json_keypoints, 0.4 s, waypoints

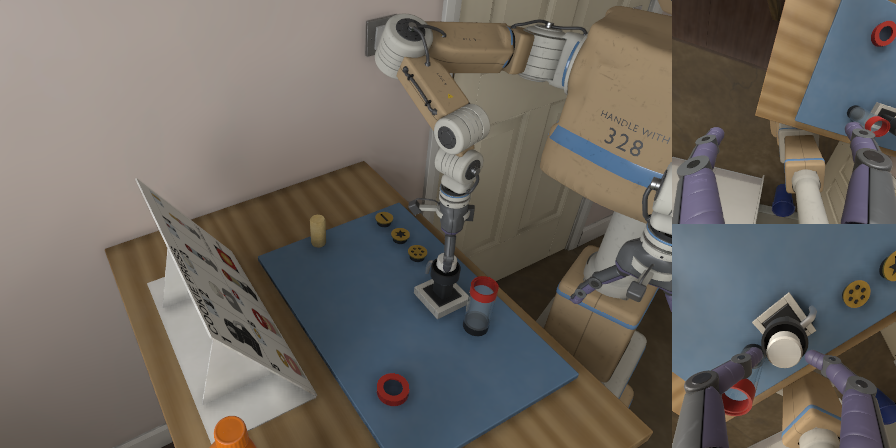R 308 -277 155, -1 2 -100, -87 -49 0, 45, tips 0 -31 146, 0 31 146. L 427 78 328, 0 0 -100, 0 -100 0, 126, tips 0 75 146, 0 -74 147. Base. Camera 1100 98 978, -57 -50 -65, -64 76 -2
{"right": {"points": [309.1, -280.5, 274.7, 336.0, -261.4, 154.8, 279.3, -293.6, 154.7], "thumb": [0.0, -31.3, 145.9], "index": [0.0, 30.5, 146.3]}, "left": {"points": [427.4, 78.1, 448.0, 427.1, 5.2, 327.9, 427.4, 151.3, 328.0], "thumb": [0.0, 74.5, 146.0], "index": [0.0, -74.1, 146.5]}, "base": [0.0, 0.0, 0.000]}

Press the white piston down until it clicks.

{"right": {"points": [307.8, -278.0, 283.2, 337.4, -261.9, 163.3, 279.0, -294.4, 163.2], "index": [0.0, 31.6, 146.3]}, "left": {"points": [427.3, 78.0, 447.9, 427.1, 5.1, 327.8, 427.4, 151.2, 328.0]}}
